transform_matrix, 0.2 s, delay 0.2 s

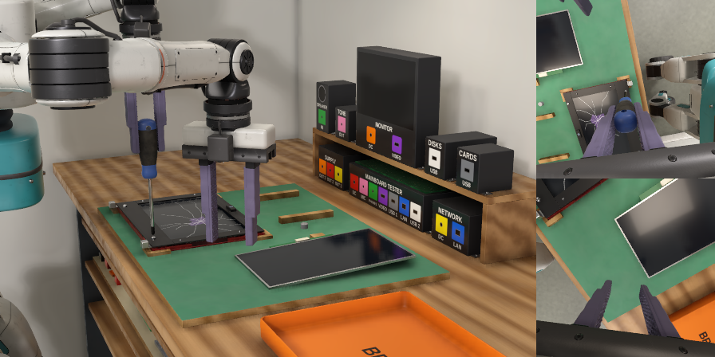R 395 -330 98, 0 0 -100, 82 -57 0, 50. L 310 -102 196, 0 0 -100, -100 -2 0, 31. Base. Camera 112 -1463 489, 28 93 -25, 96 -29 -2
right matrix: 0.567 0.823 0.001 0.395 0.823 -0.567 0.004 -0.330 0.004 -0.001 -1.000 0.098; gripper: 0.050
left matrix: 0.025 -1.000 0.003 0.310 -1.000 -0.025 -0.002 -0.102 0.002 -0.003 -1.000 0.196; gripper: 0.031
base: 0.000 0.000 0.000

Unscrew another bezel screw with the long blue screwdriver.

right matrix: 0.567 0.824 0.001 0.395 0.824 -0.567 0.004 -0.330 0.004 -0.001 -1.000 0.098
left matrix: -0.786 -0.618 0.000 0.312 -0.618 0.786 0.002 -0.102 -0.001 0.002 -1.000 0.196; gripper: 0.000
